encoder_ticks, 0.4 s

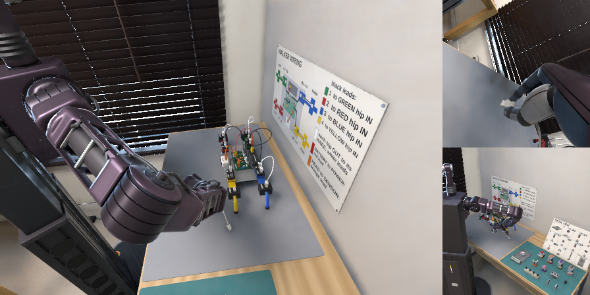R joints 10 82 -60 104 -22 46 29, 281 -239 104, 30 43 -85, -22 90 37, 3, tips 13 28 104, 14 49 106, 5 38 52, -9 36 47, -18 35 43. Torso joints 714. Base. Camera 69 -692 646, 50 63 -60, 74 -67 -8
2164,2980,1362,3228,1792,2568,2376,3,13,28,104,14,49,106,5,38,52,-9,36,47,-18,35,43,714,0,0,2048

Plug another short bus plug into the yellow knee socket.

2185,3033,1381,3314,1794,2353,2481,0,14,39,101,16,38,102,5,38,52,-9,36,46,-18,34,43,714,0,0,2048
